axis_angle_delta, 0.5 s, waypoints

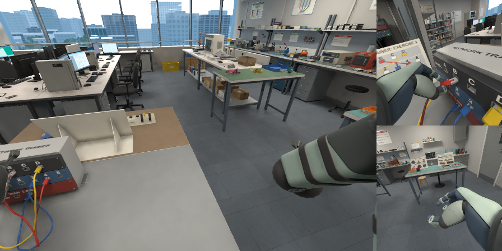R 449 -465 1127, 77 -31 -56, -38 -93 -1, 19, tips 13 17 104, 13 61 105, 5 36 62, -8 34 56. L 633 551 1065, 63 6 -77, -8 -99 -15, 2, tips 13 -29 104, 14 -50 104, 6 -38 52, -8 -36 46. Base. Camera 142 -15 1518, 84 -15 -52, -17 -99 0

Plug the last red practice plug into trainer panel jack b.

right position: 0.1 0.0 0.0; rotation: 0.56 0.83 0.00 0.1; gripper: 1.9; thumb: 0.0 0.0 0.0; index: 0.0 0.0 0.0; middle: 0.0 0.0 0.0; ring: 0.0 0.0 0.1
left position: 1.0 0.0 -0.1; rotation: -0.77 -0.62 -0.13 0.1; gripper: 0.1; thumb: 0.2 -1.5 -0.6; index: 0.2 1.6 -0.7; middle: 0.0 0.1 0.1; ring: 0.0 0.1 0.1
